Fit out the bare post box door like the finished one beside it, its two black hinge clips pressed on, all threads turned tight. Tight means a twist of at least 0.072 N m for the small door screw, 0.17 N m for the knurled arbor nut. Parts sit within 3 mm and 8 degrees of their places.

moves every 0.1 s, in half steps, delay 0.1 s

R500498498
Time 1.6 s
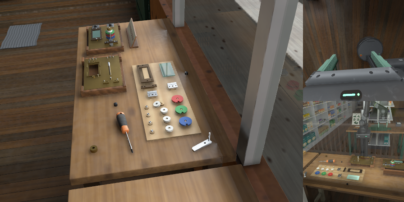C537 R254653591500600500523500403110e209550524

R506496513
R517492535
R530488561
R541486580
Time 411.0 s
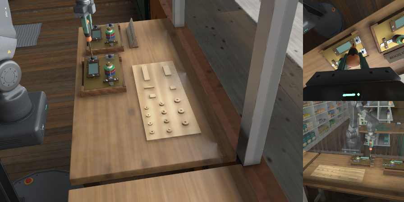C537 R424656588500600500526500597031e370550530

R498508498500550500500
R499508496500592500500
R499508496500612500500
R499508496500618500500
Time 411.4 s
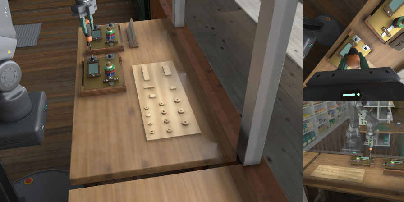C537 R423656588500600500565500576031e370550529

R498508498500618500500
R496508497500618500500
R496508497500618500500
R498508498500618500500
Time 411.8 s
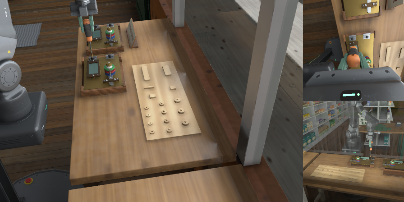C537 R423656587500600500600500500031e370549529

R498508498500618500500
R498508500500618500500
R498508500500618500500
R498508500500618500500
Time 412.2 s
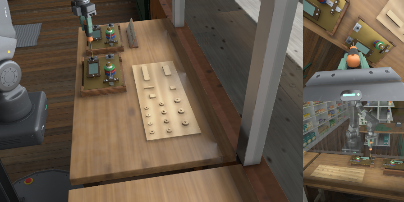C537 R422656588500600500565500424031e370549529

R498508500500618500500
R498508500500618500500
R500508500500618500500
R500508500500618500500
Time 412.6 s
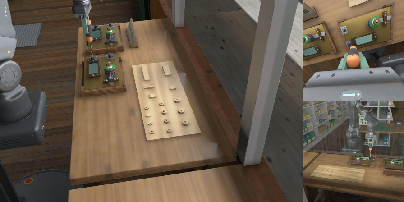C537 R422656588500600500485500401031e369549529

R500508500500618500500
R500508500500618500500
R502508498500618500500
R502508498500618500500
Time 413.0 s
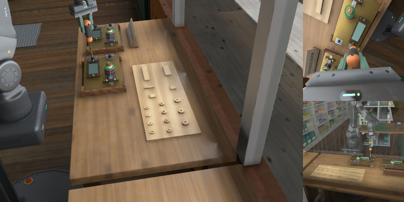C537 R422656589500600500415500447031e370550530

R502508498500618500500
R502508498500610500500
R500500498500566500500
R500494498500510500500
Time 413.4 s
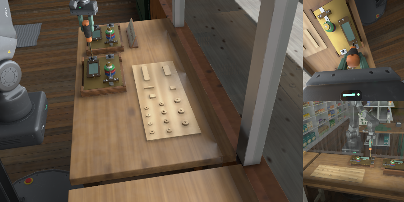C537 R423656589500600500403500523031e370550530

R498494498500452500500
R497494495500410500500
R497498495500390500500
R498498498500386500500
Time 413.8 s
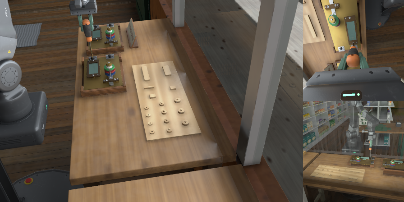C537 R423655589500600500402500480031e369549529

R498498498500386500500
R499498496500386500500
R499500494500386500500
R499500494500386500500
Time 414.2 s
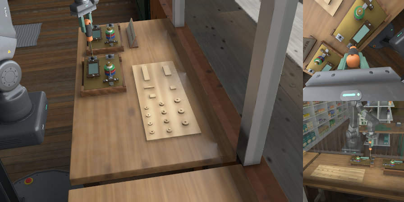C537 R422655588500600500451500413031e369549529

R499498496500386500500
R501498496500386500500
R501498496500386500500
R501500496500386500500
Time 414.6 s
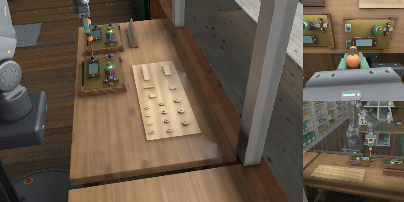C537 R422655588500600500533500406031e369549529

R501500496500386500500
R503498496500384500500
R503498496500384500500
R503498496500386500500
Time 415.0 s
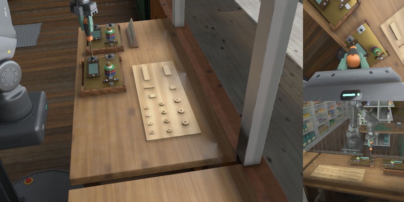C537 R423655587500600500593500463031e369549528

R502498498500386500500
R502498500500386500500
R500500500500386498500
R500500500502386498500
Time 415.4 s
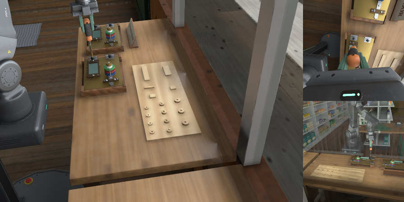C537 R423655588500600500589500546031e370549529

R500498500502386500500
R500498500500394500500
R500506498500432500500
R500512498
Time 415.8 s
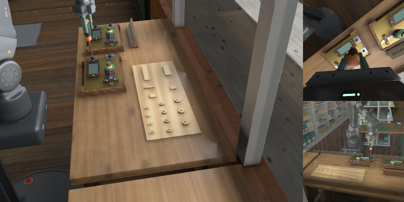C537 R423656588500600500530500595031e370549529

hold
R498508498500500500500
hold
hold
R500508498500548500500
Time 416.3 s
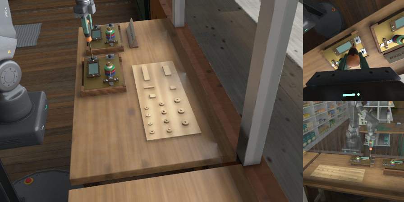C537 R424656588500600500525500597031e370550529

R499508496500594500500
R499508496500610500500
R499508496500612500500
R498508498500614500500
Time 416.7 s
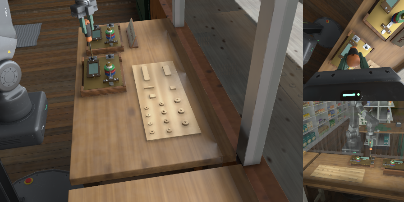C537 R423656588500600500571500571031e370550529

R498508498500614500500
R498508498500614500500
R498508498502614500500
R496508497500614500500
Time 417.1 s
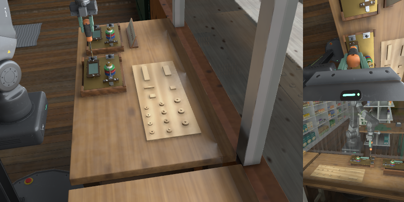C537 R423656587500600500600500495031e370549529

R498508500500614500500
R498508500500614500500
R498508500500614500500
R498508500500612500500
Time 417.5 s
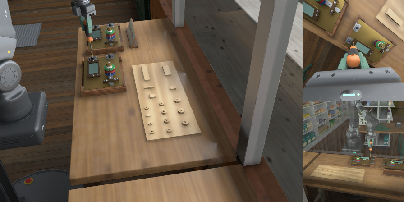C537 R422656588500600500564500423031e369549529

R500508500500612500500
R500508500500614500500
R500508500500614500500
R500508500500614500500
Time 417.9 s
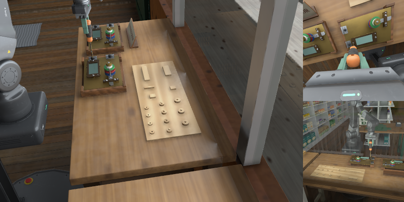C537 R422656588500600500487500401031e369549529

R502508500500614500500
R502510500500614500500
R502510500500612500500
R502510498500608500500
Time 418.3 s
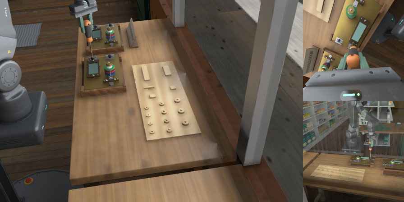C537 R422656589500600500418500443031e370550530

R502508498500600500500
R502508498500586500500
R502508498500568500500
R500502498500536500500
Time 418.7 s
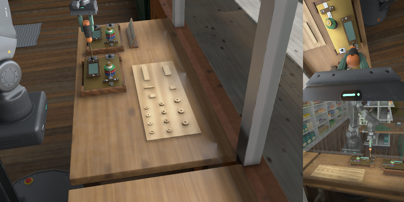C537 R423656589500600500401500511031e370550530

R500496498500500500500
R498494498500450500500
R496494497502408500500
R497496495502390500500
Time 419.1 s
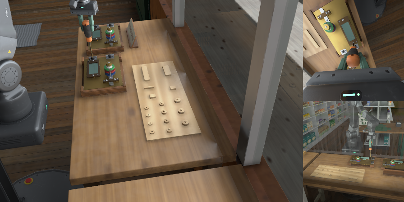C537 R423656589500600500401500510031e370550530

R497498495500388498500
R499500496500386498500
R499500496500386500500
R499498496500386500500
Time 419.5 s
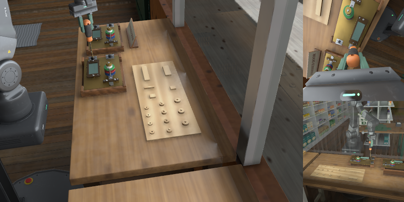C537 R422656588500600500426501433031e369549529

R499498496500386500500
R499498494500386500500
R501500494500386500500
R501498494500386500500
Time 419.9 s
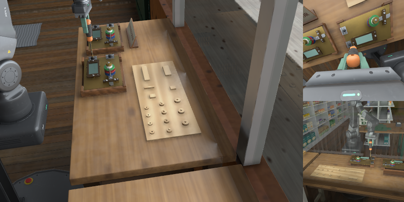C537 R422655588500600500501500400031e369549529

R501498496500386500500
R503498496500386498500
R503500496500384498500
R503500496500384500500
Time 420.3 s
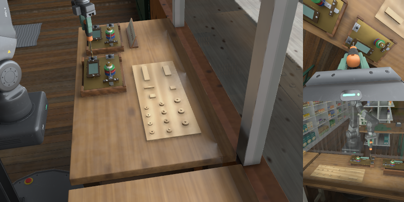C537 R423655587500600500576500435031e369549528

R502498498500386500500
R502498500500386500500
R500498500500386498500
R500498498500386498500
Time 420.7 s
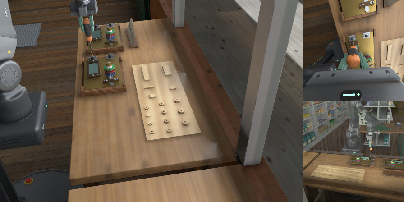C537 R423655587500600500599500515031e370549529

R500498498500386500500
R502500500500386500500
R502500502500394500500
R500506500500432500500
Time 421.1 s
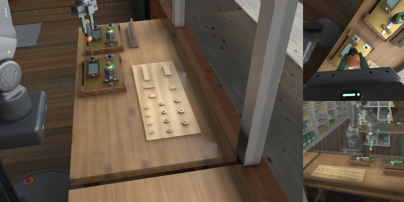C537 R424656588500600500554500584031e370549529

R498510498
R501508496
R500508498
R500508498500500500500
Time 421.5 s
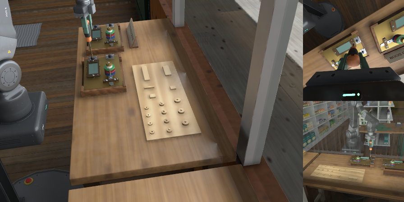C537 R424656588500600500526500597031e370550530

hold
hold
R498508498500530500500
R499508496500556500500
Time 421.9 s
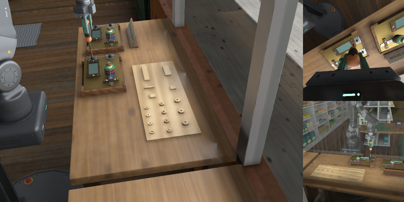C537 R424656588500600500526500597031e370550530

R499508496500568500500
R499508496500570500500
R498508498500568500500
R498508498500566500500
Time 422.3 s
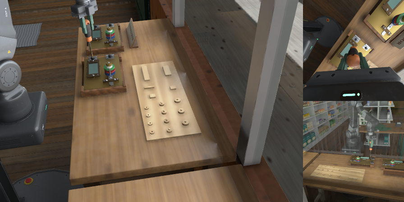C537 R423656588500600500565500576031e370550529

R500508498500552500500
R500508498500534500500
R500508498500526500500
R498508498500524500500
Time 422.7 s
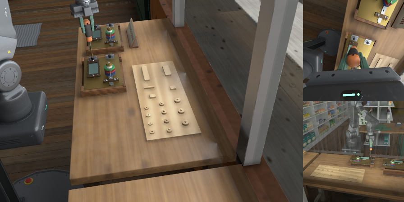C537 R423656588500600500588500548031e370550529

R498508498500524500500
R498508498500528500500
R498508498500542500500
R498508498500558500500
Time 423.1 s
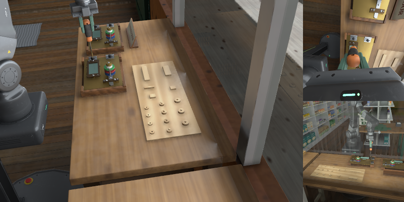C537 R423656587500600500595500531031e370550529

R498508498500568500500
R498508498500566500500
R498508498500550500500
R498508498500534500500
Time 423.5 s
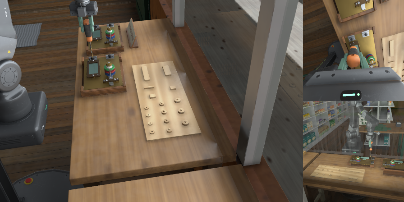C537 R423656587500600500599500488031e370549529

R500508498500528500500
R500508498500526500500
R500508498500524500500
R498508498500528500500
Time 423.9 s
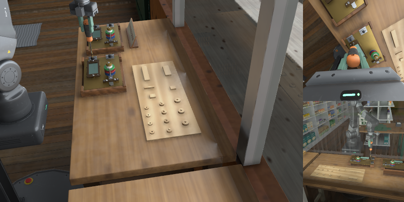C537 R423656587500600500594500467031e370549529

R498508498500544500500
R498508498500556500500
R500508498500550500500
R500508498500536500500
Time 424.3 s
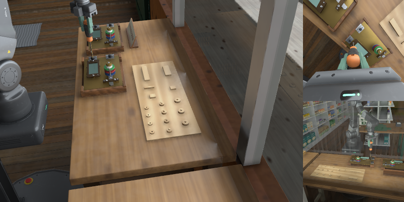C537 R423656587500600500581500442031e369549529

R500500498500498500500
hold
hold
hold
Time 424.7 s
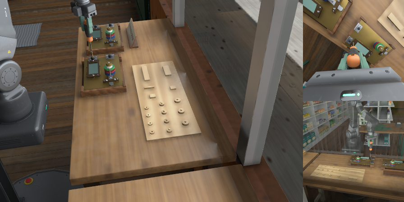C537 R423656587500600500578500437031e369549529

hold
R500502498500518500500
R498504500500534500500
R498506500500536500500
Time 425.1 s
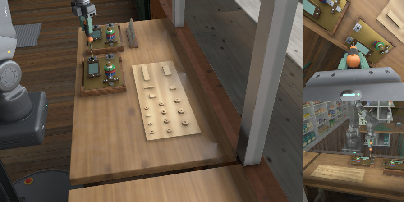C537 R423656587500600500572500430031e369549529

R500506500500530500500
R500506498500520500500
hold
hold
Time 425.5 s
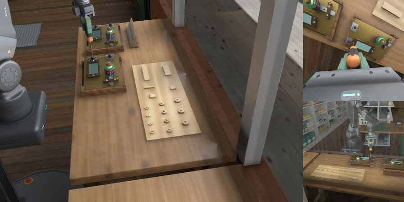C537 R422656588500600500559500420031e370549529

R500502498500498500500
R500500498500492500500
R500494498
R500490498
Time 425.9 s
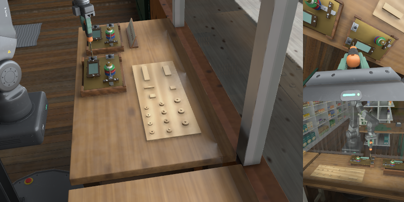C537 R422656588500600500562500422031e369549529

R500486498
R498484498
R498476498
R501468496
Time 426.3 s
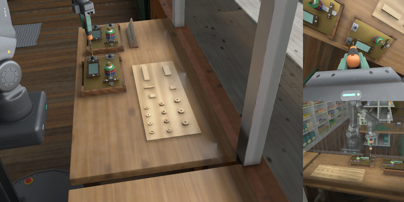C537 R422653588500600500562500422031e369549528

R503470490
R507476479500498500500
R518480446496492501500
R529482413491486503500
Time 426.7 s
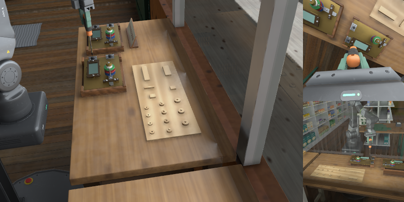C537 R424647584500600499563500423031e367548525

R536486396483476506500
R537490392474466508500
R537494392472462508500
R539496391475464506500
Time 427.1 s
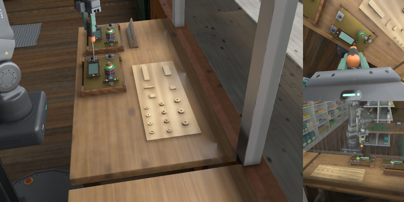C537 R431645563496599486577494437031e368547520

R539496391475468506500
R539496391477470507500
R539498393479472505500
R539498393479472505500
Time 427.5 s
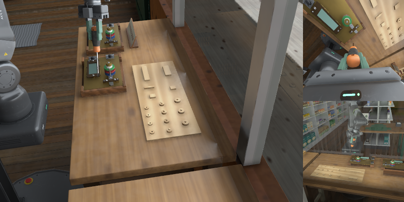C537 R440644540497595469590489458031e370547517

R539496393477470505500
R541496393477470505500
R540496395479472505500
R540498395479472507500
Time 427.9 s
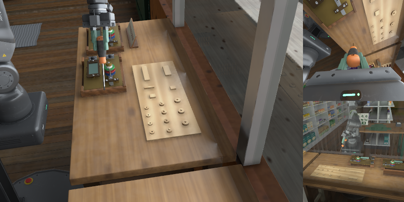C537 R448644517501589454597489480031e373547515

R542500395477470507500
R542506395477468507500
R540514397475464506500
R540522399473464506500
